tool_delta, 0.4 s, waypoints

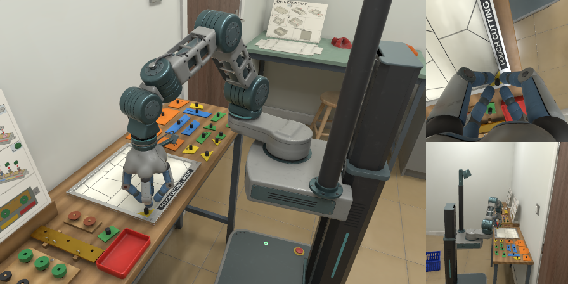R -146 575 652, 0 100 0, 10 0 -100, 21, tips 0 -20 157, 20 0 157, 0 20 157, -20 0 157. Base. Camera 634, 2 53 85, 100 -3 0

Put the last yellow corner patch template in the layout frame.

R554413489500499564501t500500500i500500500m500500500r499500500 B500500500
